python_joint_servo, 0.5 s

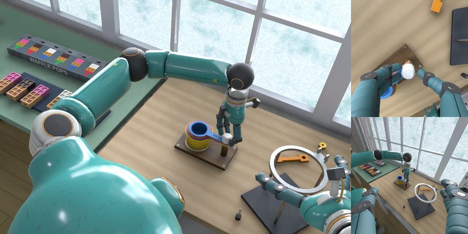R joints 45 69 46 136 -64 89 -75, 293 -226 409, 57 73 -37, 81 -57 11, 126, tips 0 -75 146, 12 74 147, -12 74 147. L joints 93 42 -63 88 -92 97 -50, 503 75 101, 0 -1 -100, -42 -91 1, 32, tips 0 25 145, 12 -24 146, -12 -24 147. Torso joints 470. Base. Camera -198 -360 988, 51 48 -71, 72 -69 5
right.servo_j([0.787, 1.199, 0.796, 2.366, -1.118, 1.557, -1.309])
right.gripper.move(0.126)
right.move_thumb(0.000, -0.075, 0.146)
right.move_index(0.012, 0.074, 0.147)
right.move_middle(-0.012, 0.074, 0.147)
left.servo_j([1.618, 0.725, -1.104, 1.527, -1.598, 1.692, -0.869])
left.gripper.move(0.032)
left.move_thumb(0.000, 0.025, 0.145)
left.move_index(0.012, -0.024, 0.146)
left.move_middle(-0.012, -0.024, 0.147)
torso.move(0.470)
base.move(0.000, 0.000, 0.000)

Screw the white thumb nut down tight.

left.servo_j([1.612, 0.720, -1.096, 1.522, -1.612, 1.697, 0.288])
left.gripper.move(0.033)
left.move_thumb(0.000, 0.026, 0.145)
